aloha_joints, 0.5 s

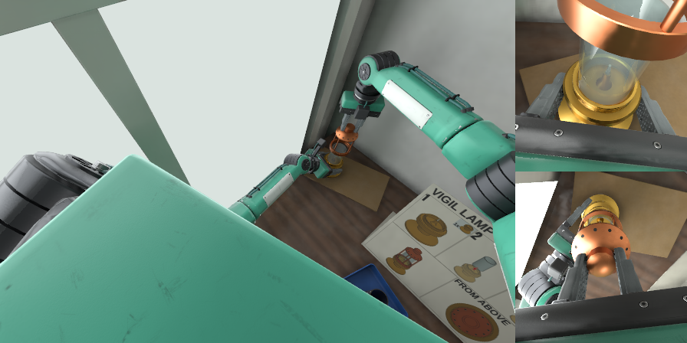R joints 77 -1 -84 50 76 -87 -150, 713 54 250, 0 0 -100, 36 -93 1, 31. L joints 16 -3 -10 70 38 -33 135, 713 55 46, 73 -48 -49, -55 -83 0, 76. Torso joints 815. Base. Camera 117 37 792, 45 29 -84, 53 -85 0
[0.271, -0.057, -0.178, 1.225, 0.660, -0.580, 2.355, 0.69, 1.346, -0.025, -1.462, 0.874, 1.318, -1.512, -2.617, 0.28, 0.815, 0.000, 0.000, 0.000]

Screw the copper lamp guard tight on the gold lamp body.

[0.270, -0.057, -0.177, 1.229, 0.659, -0.581, 2.357, 0.61, 1.276, -0.052, -1.478, 0.800, 1.276, -1.440, -2.652, 0.01, 0.815, 0.000, 0.000, 0.000]
